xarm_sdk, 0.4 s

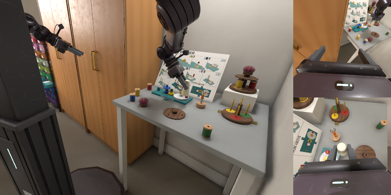R 385 -456 116, -6 -64 -76, -100 10 0, 33. L 373 194 226, 49 -72 -49, -80 -59 8, 110. Base. Camera -342 -481 347, 87 29 -40, 33 -94 5
right.set_servo_cartesian([384.8, -455.7, 116.2, -179.9, -40.2, -95.7])
right.set_gripper_position(253)
left.set_servo_cartesian([372.5, 194.2, 226.3, 170.9, -60.0, -45.5])
left.set_gripper_position(850)
base.move(0.0, 0.0, 0.0)

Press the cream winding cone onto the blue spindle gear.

right.set_servo_cartesian([450.2, -385.0, 130.5, -179.9, -40.4, -87.9])
right.set_gripper_position(0)
left.set_servo_cartesian([372.6, 194.2, 226.4, 171.0, -60.1, -45.6])
